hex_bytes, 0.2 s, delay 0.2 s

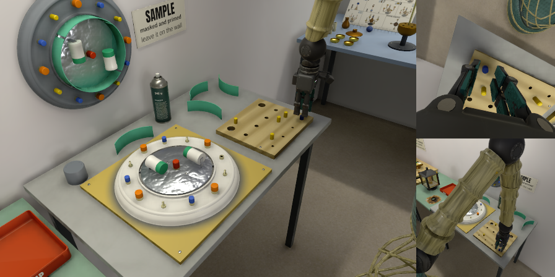R 332 644 1052, 0 100 -1, -51 -1 -86, 33. Base. Camera 691, -2 59 81, 100 3 0

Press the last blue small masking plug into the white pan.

805807837800800800B39800800800
